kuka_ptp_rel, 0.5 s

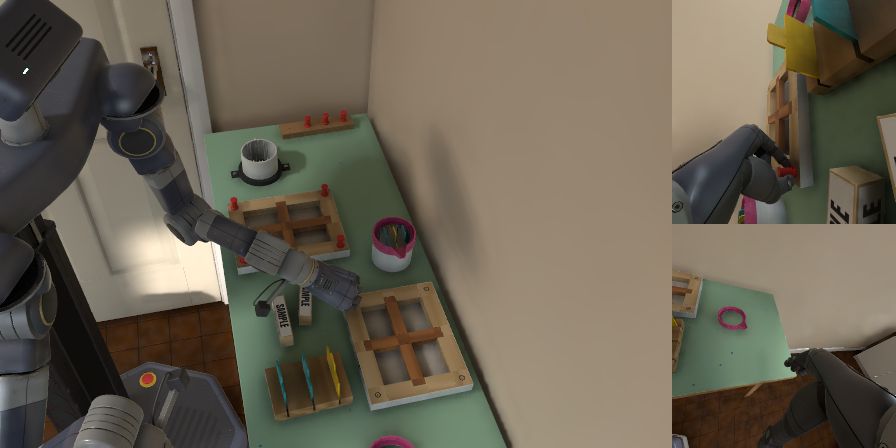R joints 73 45 -47 119 48 -108 21, 406 -336 183, -8 16 -98, 97 -20 -11, 96, tips 15 -12 123, 21 106 124, 4 106 125, -13 107 122, -28 104 102. L joints 29 14 -58 103 -23 -73 -4, 510 157 41, 26 53 -81, -92 40 -3, 2, tips 12 -34 124, 16 -57 126, 6 -45 63, -10 -43 56, -22 -42 51. Torso joints 584. Base. Camera 642 -655 1163, -14 66 -73, 98 22 2

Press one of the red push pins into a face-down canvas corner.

L: GRIP(14.8)
L: SET_thumb({thumb_x 0.8, thumb_y 9.2, thumb_z 0.7})
L: SET_index({index_x -2.0, index_y -12.1, index_z -0.3})
L: SET_middle({middle_x 0.1, middle_y 1.0, middle_z 3.2})
L: SET_ring({ring_x 0.1, ring_y 1.3, ring_z 4.1})
L: SET_little({little_x 0.5, little_y 1.6, little_z 4.5})
